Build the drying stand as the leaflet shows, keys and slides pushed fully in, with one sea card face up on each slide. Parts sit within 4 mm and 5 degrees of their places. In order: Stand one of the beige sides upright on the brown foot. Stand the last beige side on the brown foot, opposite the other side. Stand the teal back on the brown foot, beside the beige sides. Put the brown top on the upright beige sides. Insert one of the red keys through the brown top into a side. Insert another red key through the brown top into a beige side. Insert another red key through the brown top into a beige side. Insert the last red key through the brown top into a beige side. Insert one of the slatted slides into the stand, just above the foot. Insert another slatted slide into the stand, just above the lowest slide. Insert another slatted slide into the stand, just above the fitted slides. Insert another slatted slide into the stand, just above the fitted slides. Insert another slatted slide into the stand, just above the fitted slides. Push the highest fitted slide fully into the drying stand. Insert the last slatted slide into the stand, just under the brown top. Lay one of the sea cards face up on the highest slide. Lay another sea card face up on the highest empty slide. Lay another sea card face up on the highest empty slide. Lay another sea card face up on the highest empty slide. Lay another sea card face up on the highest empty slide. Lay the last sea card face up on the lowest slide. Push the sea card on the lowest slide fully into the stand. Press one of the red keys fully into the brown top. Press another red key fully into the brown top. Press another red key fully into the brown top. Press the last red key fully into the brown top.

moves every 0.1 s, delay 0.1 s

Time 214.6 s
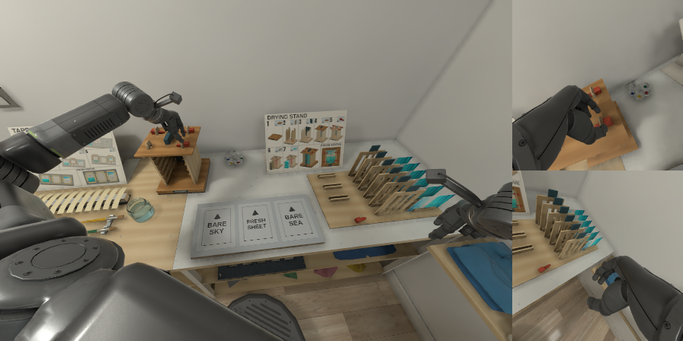C547 R614604298500600500583500555034t514522625i523571625m506571626r490540566l479539560e636545217 L428598389518598501512498401014t515474624i515432625m507457574r490460566l479461559e381560297 E523546

hold
hold
hold
B499496496
B496485486
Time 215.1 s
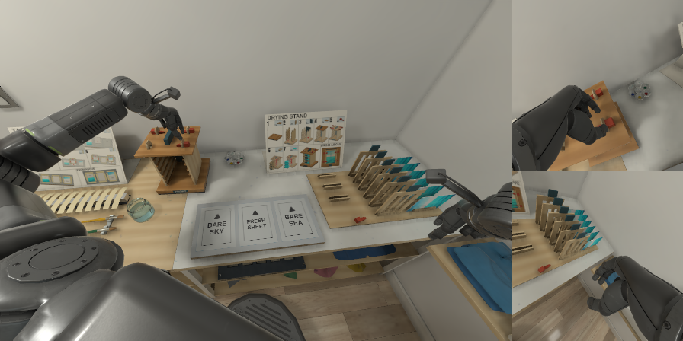C547 R614604298500600500583500555034t515522625i523571625m506571626r490540566l479539560e636545217 L428596389518598500512498401014t515474624i515432625m507457574r490460566l479461559e382560297 E523546

B491470472
B487457460
B484448451
B482444447
B482444447
